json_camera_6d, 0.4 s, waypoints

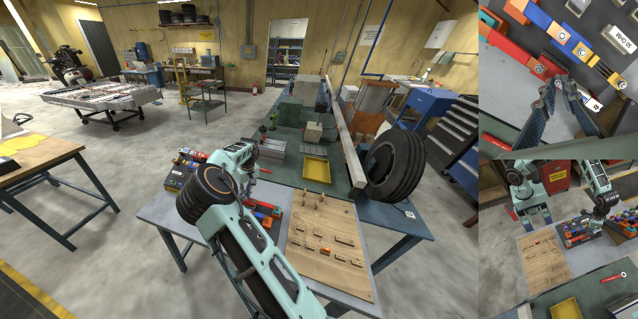R 32 177 788, 0 81 59, -86 30 -41, 13. Base. Camera 691, 0 -81 -59
{"arm": {"position": [0.032, 0.177, 0.788], "rotation": [0.510, 0.510, -0.693, -0.860, 0.299, -0.413], "gripper": 0.013}, "base": [0.000, 0.000, 0.000]}

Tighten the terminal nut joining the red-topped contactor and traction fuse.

{"arm": {"position": [0.032, 0.177, 0.788], "rotation": [0.510, 0.510, -0.693, -0.860, 0.299, -0.413], "gripper": 0.028}, "base": [0.000, 0.000, 0.000]}
